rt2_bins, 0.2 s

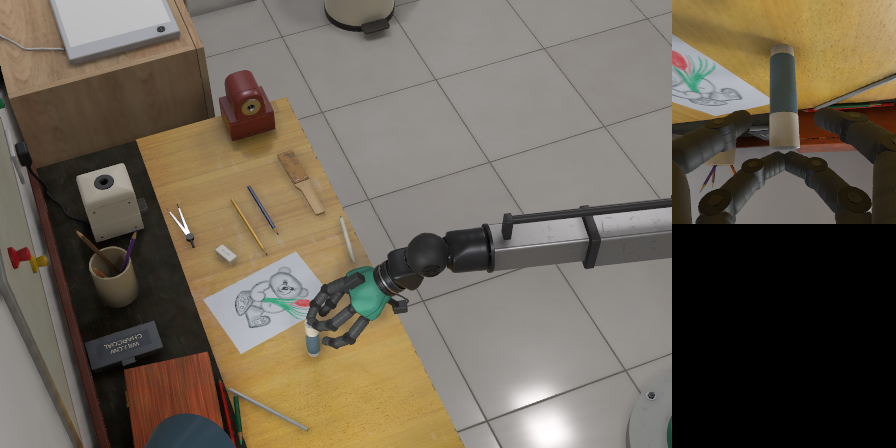R 540 -818 96, 40 -65 -65, 86 51 1, 45, tips 18 -31 146, 18 30 146, -18 5 145, -18 -5 145. Camera 1468 -323 1644, -57 -28 -77, -41 91 -3

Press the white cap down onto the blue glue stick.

0 124 135 136 118 123 128 124 128 115 128 128 142 128 128 171 136 128 85 136
